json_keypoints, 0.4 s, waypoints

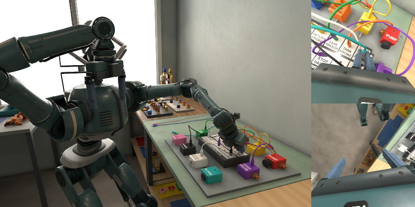R 299 -190 367, 0 0 -100, 0 100 0, 110. L 621 253 78, 27 56 -79, 90 -43 1, 10. Base. Camera 750 -601 519, -54 80 -27, 83 55 -3
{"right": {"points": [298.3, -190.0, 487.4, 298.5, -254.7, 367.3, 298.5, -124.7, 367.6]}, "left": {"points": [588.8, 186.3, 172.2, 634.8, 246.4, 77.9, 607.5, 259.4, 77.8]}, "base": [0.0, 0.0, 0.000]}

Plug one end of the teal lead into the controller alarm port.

{"right": {"points": [299.6, -189.6, 487.1, 299.6, -254.4, 366.9, 299.7, -124.4, 367.2]}, "left": {"points": [589.0, 187.1, 160.5, 630.2, 248.6, 65.6, 612.0, 257.3, 65.5]}, "base": [-0.2, 0.0, 0.000]}
